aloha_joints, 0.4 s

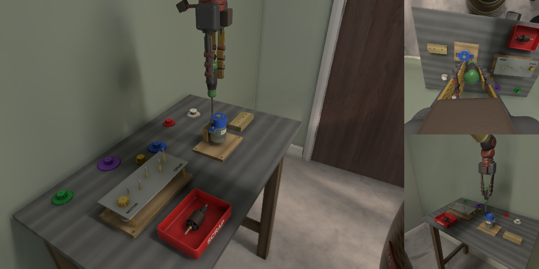R joints 26 25 25 72 0 58 160, 633 -294 262, 0 0 -100, 11 99 0, 32. Torso joints 260. Camera 440 419 550, 26 -80 -55, -96 -29 -3
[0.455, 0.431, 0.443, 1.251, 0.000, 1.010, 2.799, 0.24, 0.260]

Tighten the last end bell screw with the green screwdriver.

[0.458, 0.429, 0.436, 1.247, 0.001, 1.025, 2.275, 0.00, 0.260]
